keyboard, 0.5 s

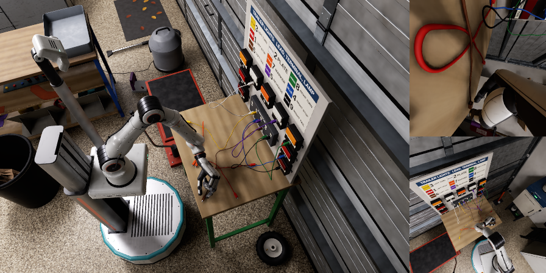R -86 1536 596, -33 50 -80, 92 1 -38, 8, tips 21 45 177, 22 88 178, 9 61 105, -14 57 94, -30 56 84. Base. Camera 1564, -5 85 53, 100 5 0

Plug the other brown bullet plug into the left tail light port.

> f11 middle -1 0 0
